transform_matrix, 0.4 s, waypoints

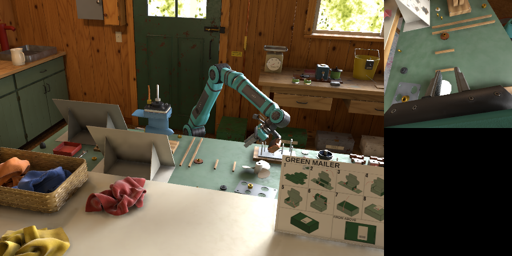R 674 424 145, 3 -69 -73, -100 -7 2, 31. Base. Camera 2324 491 967, -89 -20 -41, -23 97 2
matrix: 0.061 -0.998 0.034 0.674 -0.723 -0.067 -0.688 0.424 0.688 0.018 -0.725 0.145; gripper: 0.031
base: 0.000 0.000 0.000

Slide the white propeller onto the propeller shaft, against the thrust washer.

matrix: 0.122 -0.986 0.113 0.712 -0.722 -0.166 -0.671 0.507 0.681 0.001 -0.732 0.096; gripper: 0.056
